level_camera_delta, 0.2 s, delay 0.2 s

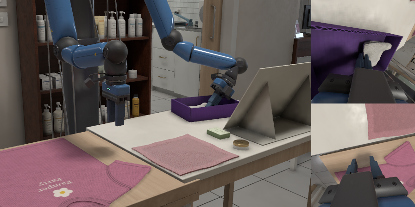R -123 390 1236, 0 100 0, 59 1 -81, 39. L 246 459 1671, -57 78 -26, -71 -63 -32, 5. Base. Camera 1272, 0 26 97, 100 -2 0

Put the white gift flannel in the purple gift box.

R500500500 L510499507503500493495 B500500500
